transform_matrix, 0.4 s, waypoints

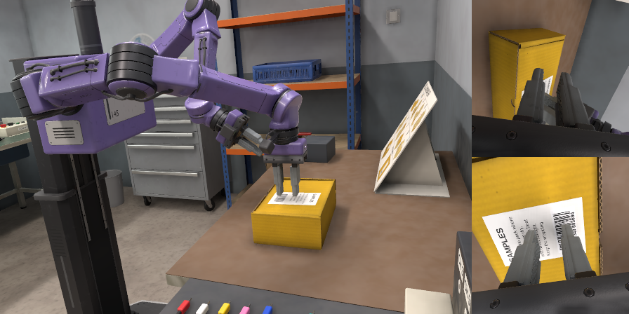R 597 -94 99, 1 0 -100, -100 9 -1, 28. L 505 43 168, 83 -8 -56, 56 -5 83, 18. Base. Camera 762 -973 443, -30 91 -27, 95 29 -9
right matrix: -0.087 -0.996 0.006 0.597 -0.996 0.087 0.000 -0.094 -0.001 -0.005 -1.000 0.099; gripper: 0.028
left matrix: 0.092 0.557 0.826 0.505 0.996 -0.052 -0.076 0.043 0.001 0.829 -0.559 0.168; gripper: 0.018
base: 0.000 0.000 0.000

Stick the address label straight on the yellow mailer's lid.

right matrix: -0.087 -0.996 -0.005 0.596 -0.996 0.087 0.002 -0.094 -0.001 0.005 -1.000 0.081
left matrix: 0.089 0.558 0.825 0.505 0.996 -0.052 -0.072 0.044 0.003 0.828 -0.560 0.167
